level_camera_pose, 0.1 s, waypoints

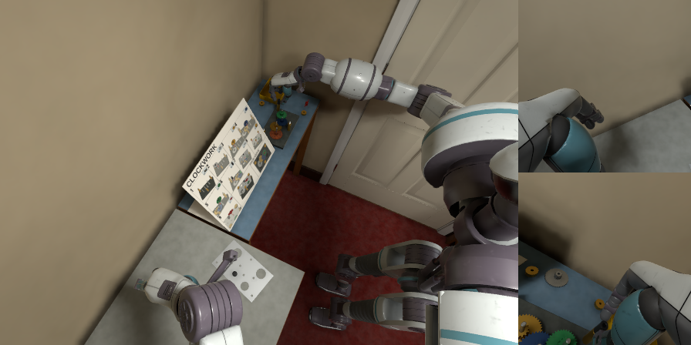R 108 1005 935, -3 100 -1, -86 -2 50, 8, tips 22 37 154, 23 77 155, 9 54 86. L -176 748 84, 0 100 0, 96 0 -28, 119, tips 21 14 152, 30 -130 154, 6 -130 154. Base. Camera 1897, 2 88 48, 100 -2 0
R527751484497600499414498550008t500500500i500500500m500500500 L456687271500600500596500472119t500500500i500500500m500500500 B500500500

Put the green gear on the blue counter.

R527748483499600501413499550007t500502500m500500505
